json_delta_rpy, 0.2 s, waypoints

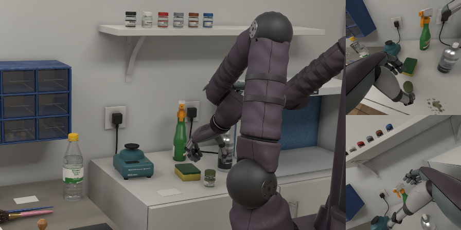R 635 -107 266, 51 79 -35, 86 -43 28, 114, tips 15 -24 137, 21 109 141, 4 109 141, -13 110 136, -28 111 118. L 529 0 100, 21 -33 -92, -84 -54 0, 69, tips 15 0 139, 21 -84 140, 4 -84 141, -13 -85 136, -27 -88 121. Camera -904 948 626, 85 -47 -22, -48 -88 4

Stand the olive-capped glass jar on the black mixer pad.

{"right": {"position": {"x": 0.0, "y": -0.1, "z": 0.0}, "rotation": {"roll": -0.1, "pitch": -0.1, "yaw": 0.0}}, "left": {"position": {"x": 1.0, "y": 0.6, "z": -15.9}, "grip": 0.53, "thumb": {"thumb_x": 0.0, "thumb_y": -3.4, "thumb_z": 0.2}, "index": {"index_x": 0.0, "index_y": 5.0, "index_z": 0.0}, "middle": {"middle_x": 0.0, "middle_y": 5.4, "middle_z": -0.3}, "ring": {"ring_x": 0.0, "ring_y": 4.8, "ring_z": 0.0}, "little": {"little_x": 0.0, "little_y": 3.8, "little_z": 0.0}}}
